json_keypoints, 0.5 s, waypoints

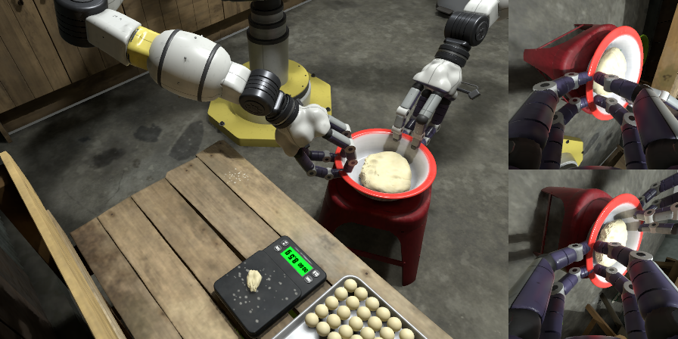R 730 174 351, 0 65 -76, 0 76 65, 0, tips 30 -13 233, 29 12 231, -29 11 231, -29 -12 232. L 654 386 350, 48 -44 -76, 49 -58 65, 0, tips 29 12 231, 29 -13 231, -29 -11 231, -29 12 231. Camera 1519 -44 1171, -69 -3 -72, 2 100 -6
{"right": {"points": [730.5, 95.8, 442.3, 730.5, 166.4, 344.7, 730.4, 181.6, 357.7], "thumb": [29.7, -12.9, 232.7], "index": [29.5, 12.2, 231.4], "middle": [-29.5, 11.3, 231.1], "ring": [-29.5, -12.1, 231.6]}, "left": {"points": [596.2, 438.8, 441.7, 658.4, 380.1, 356.9, 648.6, 391.7, 344.0], "thumb": [29.4, 11.9, 230.8], "index": [29.5, -13.0, 231.5], "middle": [-29.5, -10.7, 230.7], "ring": [-29.5, 12.2, 231.3]}}

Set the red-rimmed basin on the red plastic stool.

{"right": {"points": [730.4, 96.7, 440.9, 730.5, 161.5, 338.6, 730.4, 186.2, 359.4], "thumb": [29.7, -22.0, 233.1], "index": [29.5, 21.0, 232.2], "middle": [-29.5, 20.2, 231.9], "ring": [-29.5, -21.1, 232.5]}, "left": {"points": [596.2, 438.2, 440.0, 661.5, 376.6, 358.7, 645.7, 395.4, 338.1], "thumb": [29.4, 21.0, 231.6], "index": [29.5, -22.1, 232.0], "middle": [-29.5, -20.0, 231.4], "ring": [-29.5, 21.5, 232.2]}}
